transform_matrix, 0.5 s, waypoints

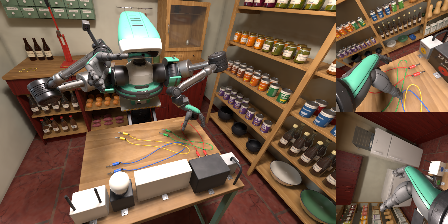R 509 -146 493, 81 57 14, 58 -73 -36, 96, tips 15 -12 123, 21 106 124, 4 106 125, -13 107 122, -28 104 102. L 433 215 122, 31 -2 -95, 3 -100 3, 96, tips 15 12 123, 24 -105 124, 6 -106 125, -10 -40 66, -21 -39 60. Base. Camera 980 -132 658, -77 28 -58, 30 95 5
right matrix: 0.101 0.581 0.807 0.509 -0.375 -0.729 0.572 -0.146 0.921 -0.361 0.144 0.493; gripper: 0.096; thumb: 0.015 -0.012 0.123; index: 0.021 0.106 0.124; middle: 0.004 0.106 0.125; ring: -0.013 0.107 0.122; little: -0.028 0.104 0.102
left matrix: 0.950 0.026 0.311 0.433 0.033 -0.999 -0.019 0.215 0.310 0.028 -0.950 0.122; gripper: 0.096; thumb: 0.015 0.012 0.123; index: 0.024 -0.105 0.124; middle: 0.006 -0.106 0.125; ring: -0.010 -0.040 0.066; little: -0.021 -0.039 0.060
base: 0.000 0.000 0.000

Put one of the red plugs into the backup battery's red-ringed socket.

right matrix: 0.101 0.582 0.807 0.509 -0.375 -0.729 0.573 -0.146 0.921 -0.361 0.144 0.493
left matrix: 0.950 0.016 0.311 0.434 0.010 -1.000 0.020 0.223 0.311 -0.016 -0.950 0.124; middle: 0.005 -0.106 0.125; ring: -0.010 -0.041 0.066; little: -0.022 -0.038 0.061
